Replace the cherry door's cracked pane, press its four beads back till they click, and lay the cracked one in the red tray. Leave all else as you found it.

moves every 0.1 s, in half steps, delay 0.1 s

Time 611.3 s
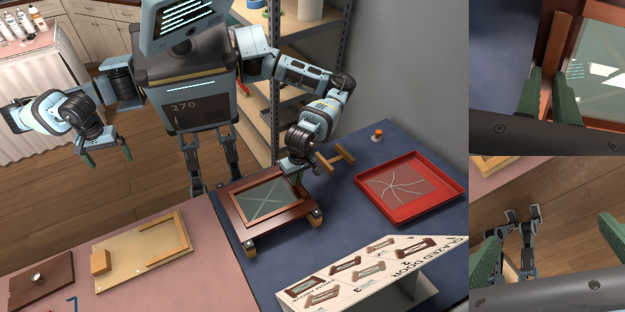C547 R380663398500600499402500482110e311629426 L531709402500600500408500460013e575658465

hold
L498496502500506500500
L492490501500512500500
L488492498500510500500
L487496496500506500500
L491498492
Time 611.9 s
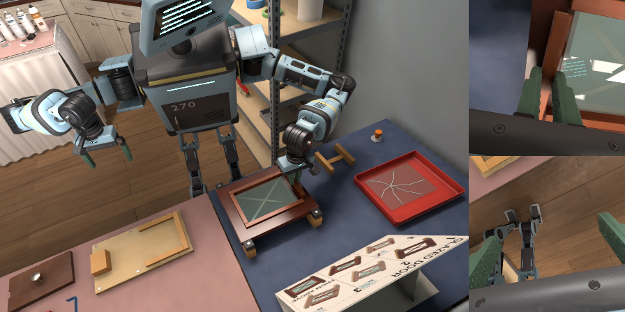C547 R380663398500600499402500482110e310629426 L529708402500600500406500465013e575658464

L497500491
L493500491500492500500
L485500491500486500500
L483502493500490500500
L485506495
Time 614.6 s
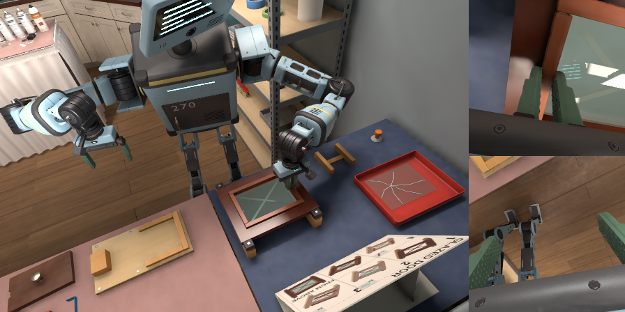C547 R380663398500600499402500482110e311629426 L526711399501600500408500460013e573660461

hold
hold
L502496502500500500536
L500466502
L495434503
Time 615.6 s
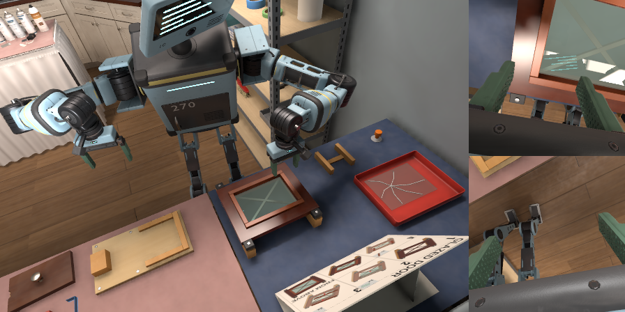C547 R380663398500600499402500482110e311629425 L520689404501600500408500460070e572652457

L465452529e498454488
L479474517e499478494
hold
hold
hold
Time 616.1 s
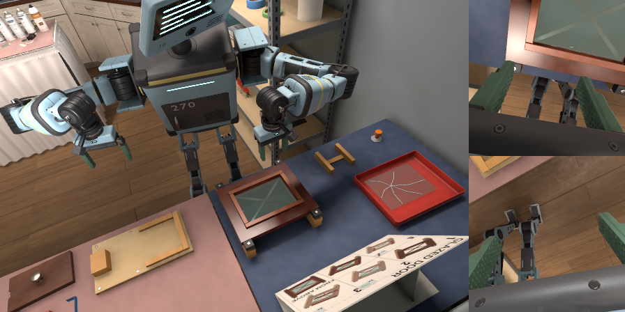C547 R380663398500600499402500482110e311629426 L512679410501600500408501460070e572643454

hold
hold
hold
hold
hold
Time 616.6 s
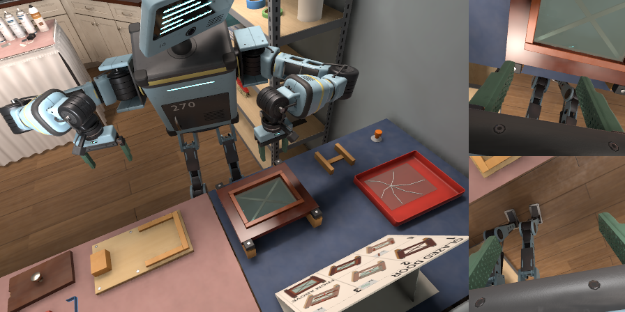C547 R380663398500600499402500482110e310629426 L512679410501600500408501460070e572643454

hold
hold
hold
hold
hold
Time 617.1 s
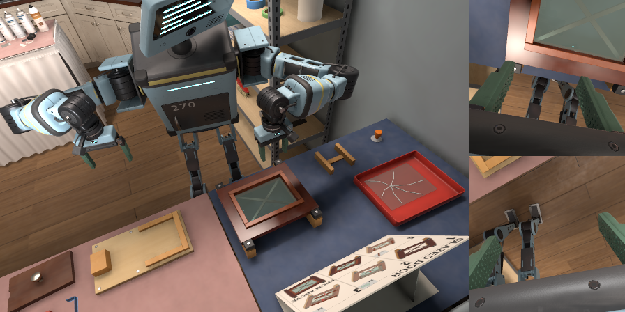C547 R380663398500600499402500482110e310629426 L512679410501600500408501460070e572643454

done
